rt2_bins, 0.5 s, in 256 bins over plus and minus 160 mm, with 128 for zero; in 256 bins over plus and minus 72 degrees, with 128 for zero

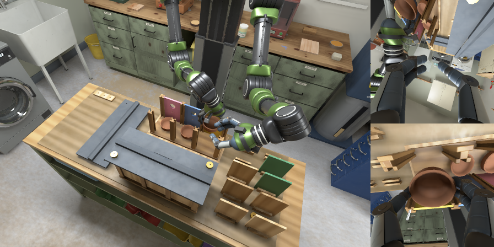R 459 184 195, -10 -1 -100, -2 -100 1, 72, tips 0 -44 145, 12 44 147, -12 45 146. L 634 237 378, -29 -76 -58, 95 -18 -25, 21, tips 0 20 146, 12 -18 146, -12 -19 146. Base. Camera 1062 286 936, -58 -23 -78, -41 91 4

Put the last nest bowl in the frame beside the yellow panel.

0 125 130 56 128 128 128 139 128 128 128 128 128 128 128 128 128 128 128 128 128 128 128 212 128 128 128 128 128 128 128 128 128 128 128 128
